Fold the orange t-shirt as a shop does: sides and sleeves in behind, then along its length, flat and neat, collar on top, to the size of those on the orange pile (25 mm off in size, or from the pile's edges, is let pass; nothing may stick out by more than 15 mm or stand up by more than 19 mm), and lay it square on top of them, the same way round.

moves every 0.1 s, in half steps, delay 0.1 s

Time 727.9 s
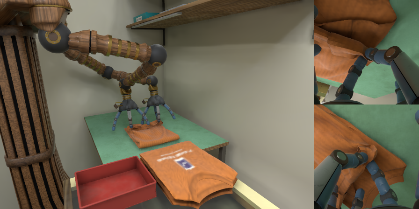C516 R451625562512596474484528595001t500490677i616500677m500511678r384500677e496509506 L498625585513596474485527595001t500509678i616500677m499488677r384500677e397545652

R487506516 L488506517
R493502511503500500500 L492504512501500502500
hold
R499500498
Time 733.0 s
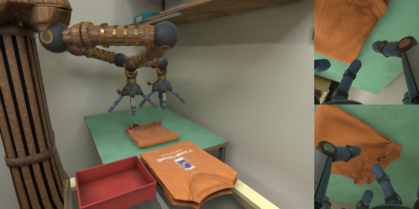C516 R459594545500600500482500598038t500471679i644500659m500529679r354500657e506488460 L506593568501600500482500598038t500529679i646500657m500471679r354500657e427520638

R495522504 L497522503
R497530505t500505500m500494499 L494530505t500495500m500506500
R495534507t500505500m500493499 L495532507t500495500m500506499
R492536506t500505500 L495536507t500495500m500506499
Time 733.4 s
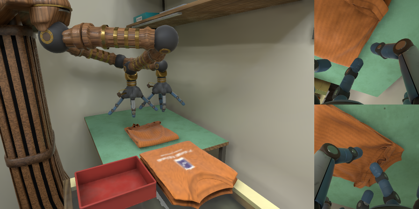C516 R459600546499600500482500598025t500477679i643500660m500522679r354500657e506493462 L505600569500600500482500598025t500523679i646500657m500478679r354500657e426524637

R494538505t500505500m500495500 L494540508t500495500m500506500
R494540508t500505500m500495500e499528511 L494540508t500495500m500505500
R494542508t500505500m500495500e499526514 L494540508t500495500m500505500
R494542508t500505500m500495500e497530513 L492542509t500495500m500506500
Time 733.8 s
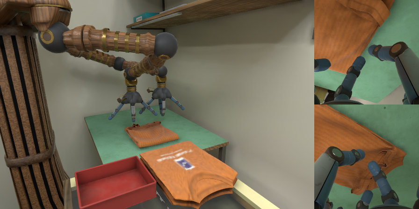C516 R458610548500600500482500598011t500485679i643500660m500515679r354500657e506499465 L504610571500600500482500598011t500515679i646500657m500485679r354500657e424528637

R492540509t500505500m500495500e496534511 L492542509t500495500m500505500
R494540508t500506500m500494500e496530514 L495538509t500495500m500506500
R494538508t500506500m500494500e496528511 L494538508t500495500m500506500
R495536509t500506499m500494499e496526511 L492536509t500495500m500505500
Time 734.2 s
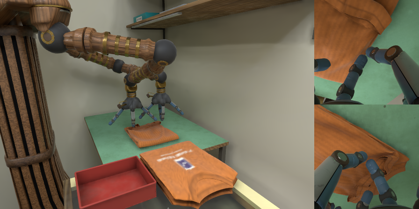C516 R457618550500600499482500598000t500491679i643500660m500510680r354500657e505506468 L504618572500600500482500598000t500510679i646500657m500490680r354500657e422533637

R493534511t500505497i502500498m500493496r502500502e496524511 L494532508t500497499m500505498r501500501
R492530509t500510494i499500501m500484491r505500504e496522511 L494530508t500492496i496500504m500512493r504500504
R494524505t500505498i492500506m500492496r507500506e496518508 L495526507i493500506m500512493r508500506
R494514502t500504498i494500505m500494497r508500506e498512504 L495514504t500496498i493500506m500506497r508500506
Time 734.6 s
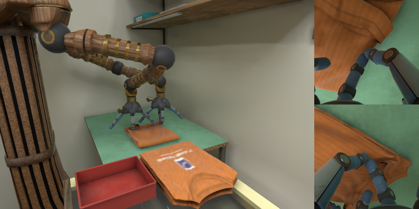C516 R456626552499600500482500598000t500492679i638500664m500508679r359500662e503510470 L503626574500600500482500598000t500508679i641500662m500493679r360500662e421536637

Rt500504498r508500506e500504500 Li493500506m500506497r508500506
Rt500509495i498500501m500486492r507500505 Lt500491495i494500505m500514492r506500504
R500498500t500515491m500478486r508500505 Lt500485491i494500504m500522485r507500505
Rt500516490i496500502m500476484r508500505 Lt500484490i496500503m500524484r508500505
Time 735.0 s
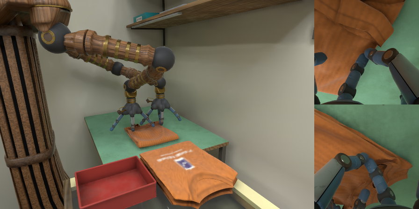C516 R456626552500600500482500598000t500493679i635500667m500507679r367500668e503511471 L503626574501600500482500598000t500507679i635500667m500493679r367500667e420536637

Ri492500505r508500505 Li496500503m500524484r508500505
R495498504i492500505r508500505 L497498505i493500504r508500505
R492500512i492500505r509500505 L492500512i496500503r508500504
R488502520i492500505r508500504 L487500519i497500502r508500504
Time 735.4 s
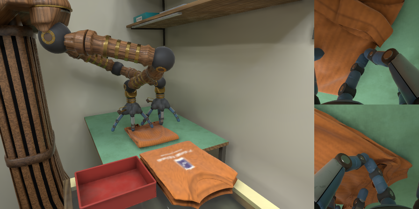C516 R456626553500600500482500598000t500493679i627500672m500507679r377500674e503511472 L502626575501600500482500598000t500507679i628500671m500493679r376500673e420536638

R487502521i492500504 L487500521i496500502r508500504e492496512
R487500521i494500503r504500502 L488500523i499500500
R486500524i496500502r503500501 L486502524i499500501
R485502526i496500502 L485502526i496500502
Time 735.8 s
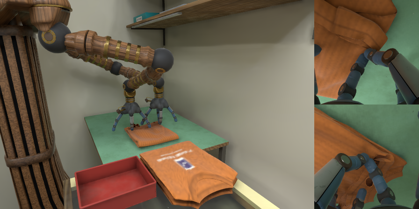C516 R453626558500600499482500598000t500493679i619500676m500507679r383500677e502513477 L500626581501600500482500598000t500507679i627500672m500493679r384500677e416536641

R486502527 L485500526i496500502
R486502527e494506531 L486500527i502500499
R484502528i499500500e494506531 L484502528
R483500530e493508529 L484502531
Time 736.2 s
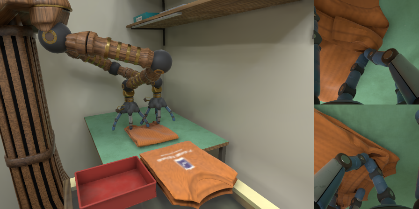C516 R450627564500600500482500598000t500493679i616500677m500507679r385500677e501515484 L497627587501600500482500598000t500507679i624500674m500493679r384500677e412536646

R483500530e493508529 L483502530
R483502530e491508530 L483500530
R483502530e491508530 L484500531
R483500532e490508532 L484500531
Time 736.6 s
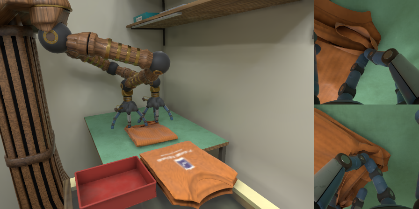C516 R447628571500600500482500598000t500493679i615500677m500507679r385500677e499517491 L494627594501600500482500598000t500507679i627500672m500493679r384500677e407536650

R483500532e490508532 L481502531
R481498534e490506532 L481498534
R482498535e488508533 L482498535
R484496531e489506530 L484494531
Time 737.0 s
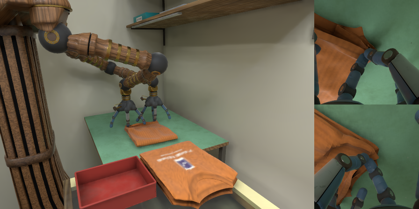C516 R443628579500600499482500598000t500493679i615500677m500507679r385500677e496518498 L490627601501600500482500598000t500507679i627500672m500493679r384500677e402536655

R486494524e492502522 L486492524
R490482516e496496514 L490482516
R492468512e502484509 L492470509
R495460507 L495460507
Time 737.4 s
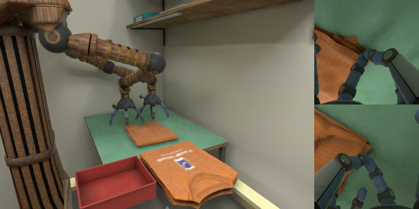C516 R441624583500600500482500598000t500493679i615500677m500507679r385500677e495517503 L488624606501600500482500598000t500507679i627500672m500493679r384500677e398534658

R496460501 L495458504
R499462498 L499462498
R501466494 L502466493t500491495i497500501m500514491r508500503e514480501
R502470490t500512493i495500502m500482488r504500502 L502470490t500498498m500505497
